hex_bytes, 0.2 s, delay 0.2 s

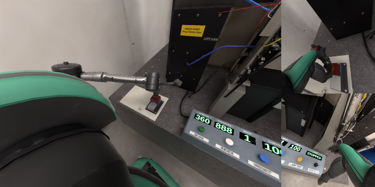R 527 266 -63, 0 100 0, 70 0 71, 96, tips 15 -12 123, 21 106 124, 4 106 125, -13 107 122, -28 104 102. L 41 441 386, 0 100 1, -8 1 -100, 23, tips 14 -29 124, 24 -68 125, 6 -67 125, -10 -42 56, -22 -42 51. Base. Head 45 41. Camera 1258, -9 73 68, 99 12 0

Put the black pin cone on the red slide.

8008008008008008000008008008008008008008008008008008008008008008008047FF831800800800E94800800800800800800800800800800800800800800800800800800800800
